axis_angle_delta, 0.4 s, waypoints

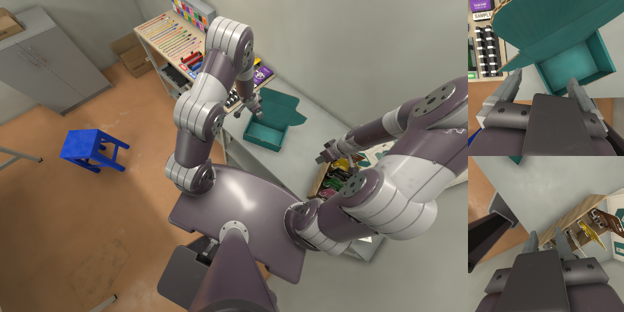R 373 -249 236, 7 1 -100, 76 -65 4, 36. L 523 123 215, 43 -14 -89, -59 -79 -16, 94. Base. Camera -5 21 892, 33 14 -93, 39 -92 0

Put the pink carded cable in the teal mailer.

right position: -9.7 -9.5 -0.4; rotation: -0.12 0.15 0.98 28.0
left position: -1.3 -1.2 -0.1; rotation: -0.45 -0.27 -0.85 21.0
base: 0.0 0.0 0.0
